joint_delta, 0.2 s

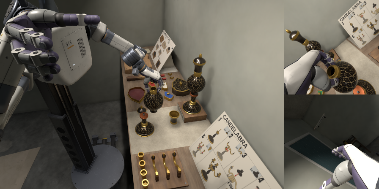R joints 66 69 -16 128 20 -99 135, 492 -452 802, 100 -1 2, -1 -100 0, 96, tips 15 -12 123, 21 106 124, 4 106 125, -13 107 122, -28 104 102. L joints 49 23 -62 121 19 -115 82, 483 74 311, 0 0 -100, -95 -32 0, 34, tips 15 -22 124, 24 -70 125, 6 -71 125, -10 -42 56, -22 -42 51. Torso joints 885. Base. Camera 665 -672 884, -25 75 -62, 96 28 -5

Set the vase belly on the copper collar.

R499501501501501500501500 L500499500503500497500485t504459484i497520494m500521492r500500501l500500500 B500500500
